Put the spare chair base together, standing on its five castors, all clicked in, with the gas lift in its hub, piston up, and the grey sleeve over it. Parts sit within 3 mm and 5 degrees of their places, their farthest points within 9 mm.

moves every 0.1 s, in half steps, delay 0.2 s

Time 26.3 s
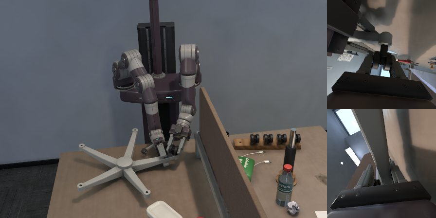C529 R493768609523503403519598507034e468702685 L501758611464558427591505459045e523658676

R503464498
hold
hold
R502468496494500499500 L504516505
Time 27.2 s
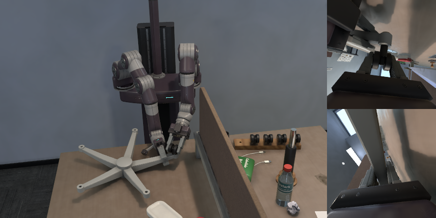C529 R494767609523501403522597506030e468702685 L501757611466557425591502460045e523657676

R496506498 L502488509
hold
L502488506
hold
R500498503500500500500 L500498503500500500500
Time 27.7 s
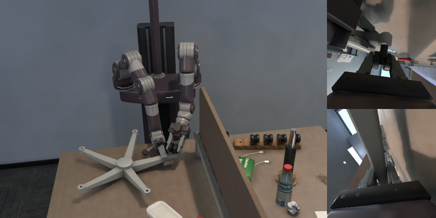C529 R494767609523499403522598504030e468703685 L501756612467558425591501460045e522657677

hold
hold
hold
R498498501500500500520 L498498501500500500510
hold
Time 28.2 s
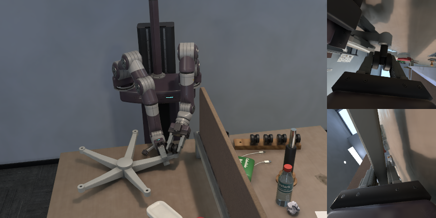C529 R494767609523498403522598503030e468703685 L501756612467557425591500459045e522657677

L500498503
hold
R500498503
R497500510504500502500 L503488510504498502500
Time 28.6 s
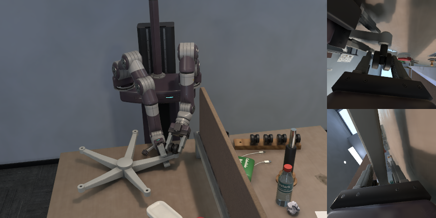C529 R494767609523498403522598503050e468703685 L501756612467557425591500459055e522657677

R494502522502502503500 L509474521
R490500546501504502500 L515458536
R490498569500506500500 L522452548501500502500
R493490566 L534450557
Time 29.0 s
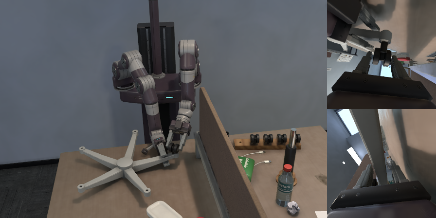C529 R493768612522500402520598505050e468702686 L502753614467558426592502460055e523654679

R494486550498504501500 L546454563502496499500
R493472530 L558458569502494499500
R495456516500502500500 L569462573502492499500
R496434508 L574462577502490499500e539460571
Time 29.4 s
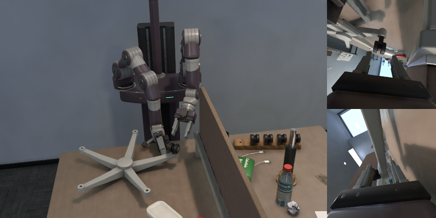C529 R491766624519500402520598504050e472699691 L511743626468559426592502462055e528644689

R493420508 L577464577503488498500
R485422514499494498500 L583472575503488498500
R477438520499486498500 L590482567503490498500
R468458527499476498500 L597496557503488498500
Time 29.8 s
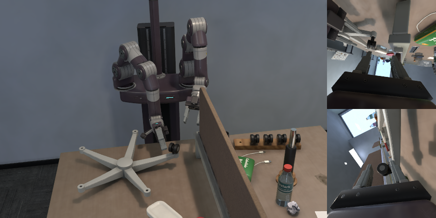C529 R490752626519501402520598505050e470687694 L526735642474560424595502469055e536635703

R460472533497468500500 L603510549503488498500
R455486540498464501500 L605524541503488498500
R455496543500462500500 L606534529503488498500
R456500544500460497500 L606544522503488498500
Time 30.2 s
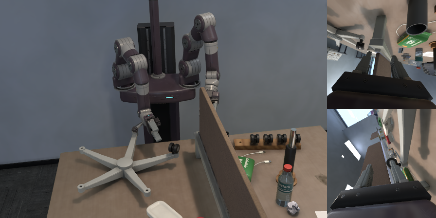C529 R485745631534500406519598507050e460677694 L544735653479561424597502475055e546633712

R453500544500460497500 L606548517503488498500
R449500542499460498500 L605548515503488498500
R445500543499458498500 L608546515503488498500
R441498541499458498500 L608542515503488498500
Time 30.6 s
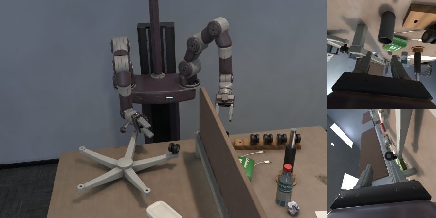C529 R474744641560501420516598514050e440676690 L568745658486563423599502483055e563639712

R437498539499460498500 L609538517502488496500
R433500534499460498500 L605532518502488496500
R428500531499460498500 L598526515502490499500
R422500530500460500500 L575518513502492499500
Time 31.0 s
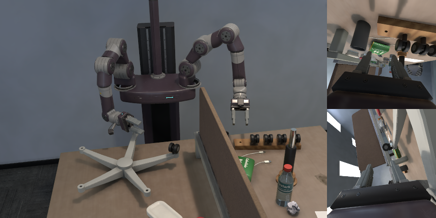C529 R463744648578500438513598517050e418677691 L588753660491564424599501490055e577649713

R421500528498460501500 L550512509
R434500523498468501500 L526506505500496497500
R454500515500478500500
R475500510500488500500
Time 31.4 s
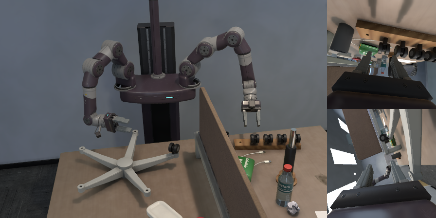C529 R446745655594500465507598519050e403679693 L604757663495565424600501495055e585654716

hold
hold
L500498503
hold
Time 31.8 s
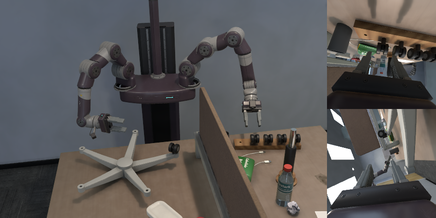C529 R441745656596500472506598520050e399681693 L605758663497565424600500496055e585655716

hold
R500512500500498500500 L499502496
R502528499500494500500 L499508488
R504554499500488500500 L498518478
R506572498500486500500 L498524468500498500500
R508578497500486500500 L497528464
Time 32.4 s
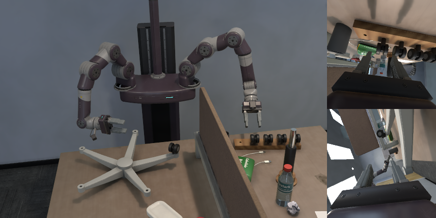C529 R442748656596500473505598520050e398684691 L605759662497565424600500496055e586656715

R512570496500486500500 L499528466
R522550498500490500500 L498528468
R533532497500494500500 L498524471
R546516495 L499520476
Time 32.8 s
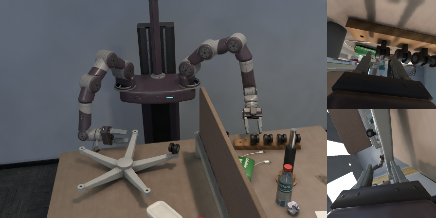C529 R443763655599500484504598521050e398700686 L605765654497565424600500496055e587661709

R554506494 L498518478
R546500495 L499514483
R533498497 L497510487
R517498499 L498504494
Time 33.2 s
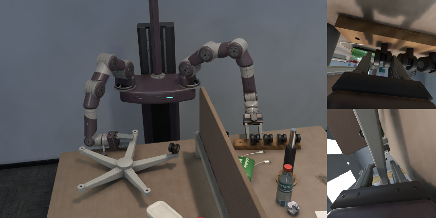C529 R453768653599499487503598521050e404704682 L605770648497565424600500496055e587666705

hold
hold
hold
hold
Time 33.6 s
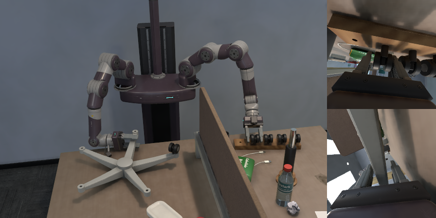C529 R457768653599500487503598521050e407703681 L604771647497565424600500497055e587668703

R498498501500500500460 L498498501500500500460
R498498501500500500460 L498498501500500500460
R498498501500500500461 L498498501498500501460
R498498501 L498498501500500500490
L498498501500500500490
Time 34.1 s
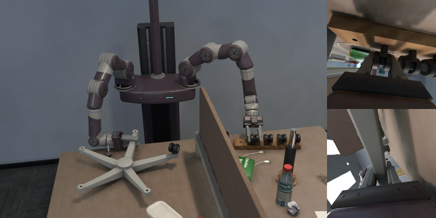C529 R457768653599500487503598521030e407703681 L604771646497565424600500497045e587668703

L498498501500500500490
hold
hold
hold
hold
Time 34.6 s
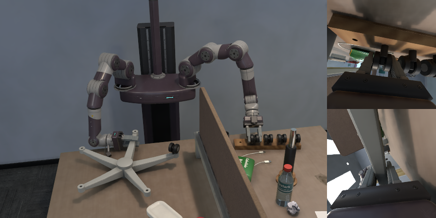C529 R457768653599500487503598521031e407703681 L604771646497565424600500496046e587668703

hold
hold
hold
R498496501
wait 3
R509498498500506500500 L498484501
R524498494500514500500 L498470501
R537498489500522500500 L500454503
R546498485500528500500 L495444504
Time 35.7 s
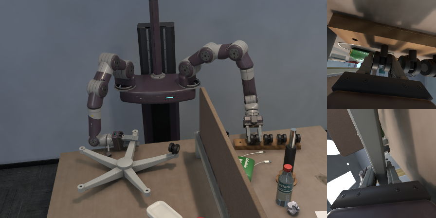C529 R458768653599500485503598521031e408703681 L604771646497565424600500496046e587667703

R548496481500532500500 L484442505500502500500
R547498476500532500500 L469446506498504501500
R544498471500532500500 L447442510497506500500
R544498469500532500500 L429440512497508500500
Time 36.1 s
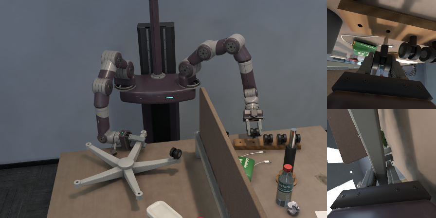C529 R468767649594500465507598520031e415701681 L603761647497565424600500497046e583658706

R540498467500530500500 L410442511498510501500
R537498463500530500500 L399448507498512501500
R537498459500532500500 L391458503498512501500
R535500458500532500500 L389464500497512502500
